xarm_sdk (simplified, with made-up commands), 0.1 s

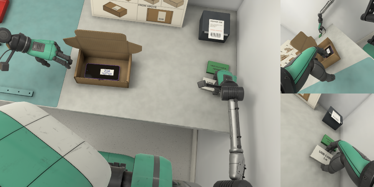R 499 -452 818, 1 0 -100, 99 -13 1, 48, tips 15 16 124, 24 79 125, 6 79 125, -10 41 59, -21 40 54. L 459 189 902, 4 -21 -98, -5 98 -21, 74, tips 15 -3 125, 23 -91 126, 6 -91 125, -10 -41 66, -22 -39 59. Base. Camera 49 -169 1829, 34 2 -94, 14 -99 3
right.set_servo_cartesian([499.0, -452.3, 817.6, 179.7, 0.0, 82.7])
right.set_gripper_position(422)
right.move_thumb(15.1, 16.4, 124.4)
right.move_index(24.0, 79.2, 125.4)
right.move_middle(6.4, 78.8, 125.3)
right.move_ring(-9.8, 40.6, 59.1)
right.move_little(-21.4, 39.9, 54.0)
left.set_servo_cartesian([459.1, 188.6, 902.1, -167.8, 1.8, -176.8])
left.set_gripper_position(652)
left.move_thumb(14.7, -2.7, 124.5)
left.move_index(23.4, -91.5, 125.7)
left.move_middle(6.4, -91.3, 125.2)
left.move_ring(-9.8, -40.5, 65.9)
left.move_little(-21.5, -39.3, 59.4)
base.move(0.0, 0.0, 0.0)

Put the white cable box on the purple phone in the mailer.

right.set_servo_cartesian([499.1, -452.3, 828.1, 179.7, 0.0, 82.7])
right.set_gripper_position(292)
right.move_thumb(15.2, 24.7, 123.6)
right.move_index(23.7, 75.8, 125.3)
right.move_middle(6.3, 73.4, 124.3)
right.move_ring(-9.9, 41.2, 57.3)
right.move_little(-21.4, 40.9, 52.3)
left.set_gripper_position(655)
left.move_thumb(14.8, -2.4, 124.5)
left.move_index(23.6, -90.6, 125.7)
left.move_middle(6.4, -91.7, 125.2)
left.move_ring(-9.8, -40.6, 65.9)
left.move_little(-21.3, -39.4, 59.4)
